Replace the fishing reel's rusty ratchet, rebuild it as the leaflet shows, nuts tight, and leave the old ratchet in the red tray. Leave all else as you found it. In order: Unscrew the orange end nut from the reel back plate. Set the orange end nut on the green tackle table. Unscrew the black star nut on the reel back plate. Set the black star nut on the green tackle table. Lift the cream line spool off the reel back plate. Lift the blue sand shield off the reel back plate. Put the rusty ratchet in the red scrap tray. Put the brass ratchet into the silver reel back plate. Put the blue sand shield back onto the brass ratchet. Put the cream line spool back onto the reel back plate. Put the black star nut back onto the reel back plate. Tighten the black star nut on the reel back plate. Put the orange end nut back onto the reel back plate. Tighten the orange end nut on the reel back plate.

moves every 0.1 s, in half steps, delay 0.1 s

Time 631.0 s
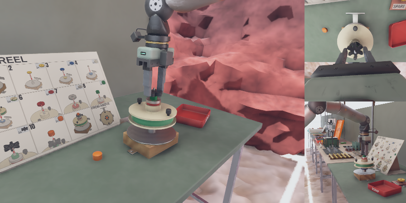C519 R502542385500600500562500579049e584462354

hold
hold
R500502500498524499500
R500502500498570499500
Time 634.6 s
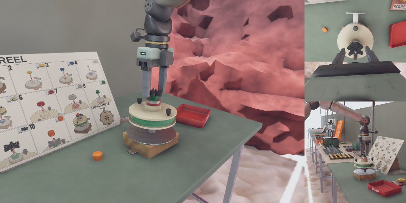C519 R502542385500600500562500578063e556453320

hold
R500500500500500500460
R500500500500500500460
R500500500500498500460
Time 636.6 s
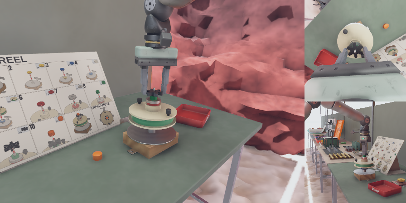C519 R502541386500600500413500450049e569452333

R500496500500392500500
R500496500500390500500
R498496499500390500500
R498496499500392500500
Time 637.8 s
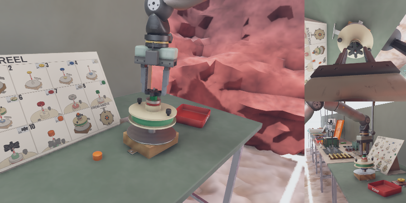C519 R502541385500600500599500489049e580457348

R500496500500390500500
R500496500498392499500
R500496500500392500500
R500496500500416500500
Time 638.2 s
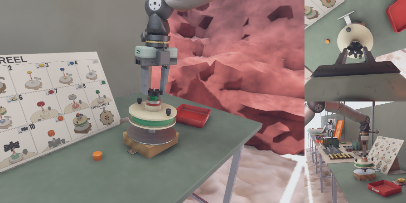C519 R502541385500600500574500567049e584461353

R500496500500462500500
R500496500500490500500
hold
hold
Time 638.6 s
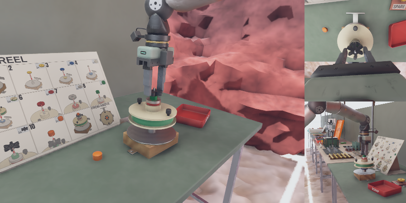C519 R502541385500600500561500579049e584462354

R500496500500502500514
hold
hold
hold
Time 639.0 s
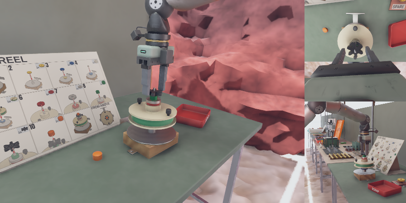C519 R502541386500600500562500579063e584461354

R501500498501524498500
R501500498500568500500
R498500499500600500500
R499502502500608500500
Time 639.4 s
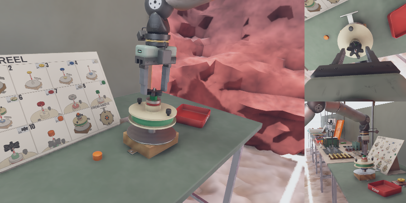C519 R502541385500600500590500544063e582459351

R500502500500608500500e486488480
R500500500500608500500
R500500500500610500500
R500498500500610500500
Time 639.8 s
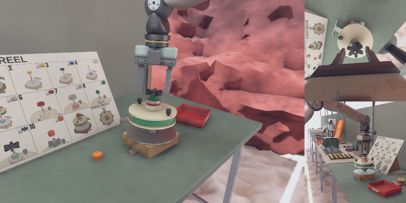C519 R502541385500600500593500462063e579456346

R500500500500608500500
R500500500500608500500
R500500500500608500500
R500500500500608500500
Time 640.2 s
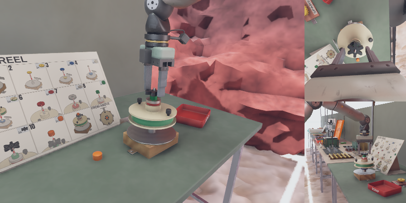C519 R502541385500600500534500406063e575454340

R500500500500608500500
R500500500500610500500
R500500500500608500500
R500500500500608500500
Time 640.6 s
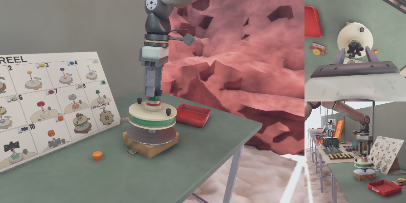C519 R502541385500600500453500412063e571452335

R500500500500610500500e487498486
R500500500500608500500
R500500500500608500500
R500500500500608500500
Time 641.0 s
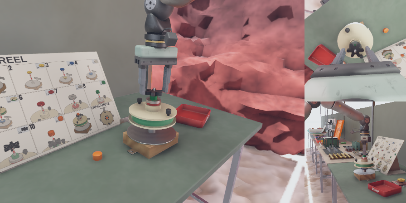C519 R502541385500600500403500476063e568452331

R500502500500608500500
R500502500500608500500
R500500500500610500500
R500500500500610500500
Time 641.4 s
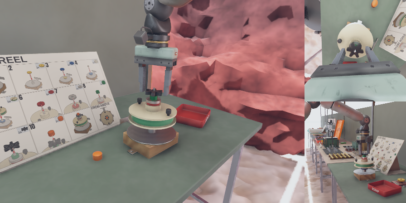C519 R502541386500600500417500556063e564452327

R500500500500608500500
R500500500500608500500
R500500500500608500500
R500500500500608500500
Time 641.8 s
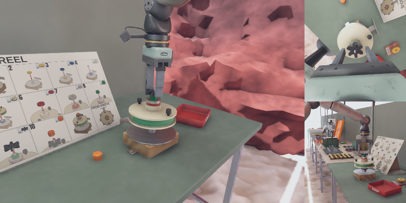C519 R502541385500600500486501599063e560452323

R500500500500608500500
R500502500500610500500
R500502500501584498500e490502490
R500500500501538498500
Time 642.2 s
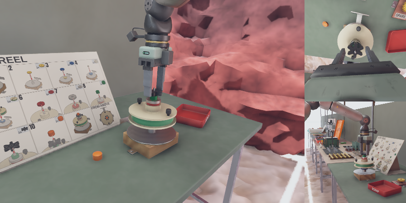C519 R502541385500600500558500581063e556453320

hold
R500500500500500500500
hold
R500500500500500500460
R500500500500500500460
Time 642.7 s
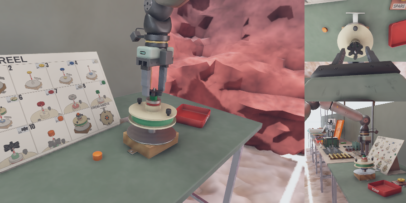C519 R502541385500600500562500579062e556453320

R500500500500500500460
R500500500500500500490
R500500500500474500490
R500500500500430500490
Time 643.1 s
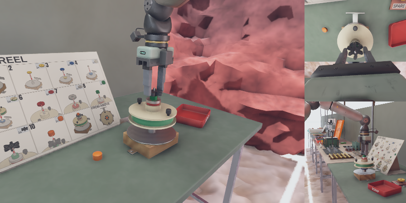C519 R502541385500600500560500580049e557453320

R500498500500402500500
R500498500500392500500
R500496500499392502500
R500496500499392502500
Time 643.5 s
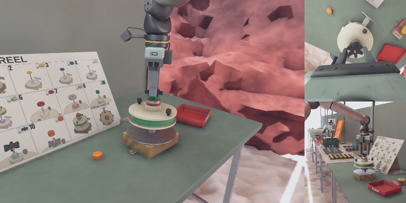C519 R502541385500600500489500599049e560452324

R500496500500390500500
R500496500499392502500
R500496500499392502500
R500494500500390500500
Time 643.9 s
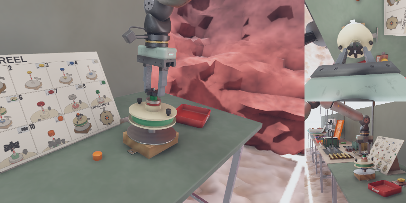C519 R502541385500600500419500559049e564452328

R500494500500392500500
R500494500500392500500
R500494500500390500500
R500494500500390500500
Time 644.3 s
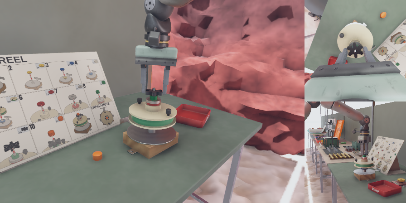C519 R502541385500600500402500479049e568452331

R500494500500392500500
R500494500500392500500e520504525
R500494500500392500500
R500494500500392500500
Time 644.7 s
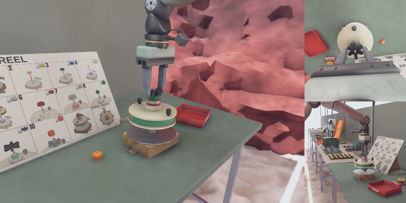C519 R502541385500600500450500414049e572452336

R500496500500390500500
R500502500498390499500
R500502500500392500500
R501500498500392500500
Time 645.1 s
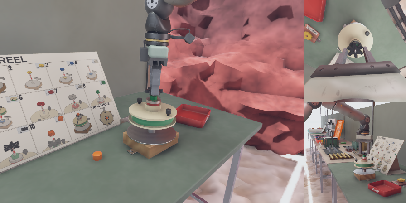C519 R502540386500600500531500405049e575454341

R501500498500392500500
R500502500500392500500
R500502500500392500500
R500500500500392500500
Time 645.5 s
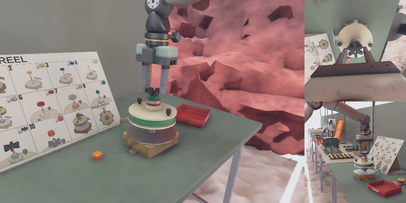C519 R502540385500600500591500459049e579456346

R500498500500392500500e519516527
R500500500500390500500
R500500500500390500500
R500500500500392500500
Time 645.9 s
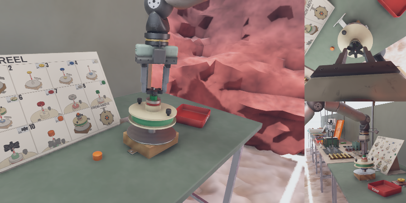C519 R502540385500600500591500541049e583460351

R500500500500416500500
R500500500500462500500
hold
R500500500500500500500
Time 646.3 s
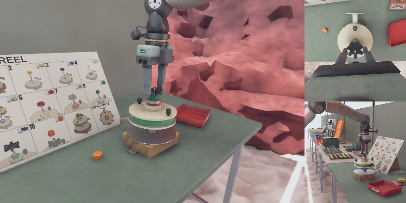C519 R502540385500600500562500579049e584461354

hold
R500496500
R500486500
R500472500
R500460500
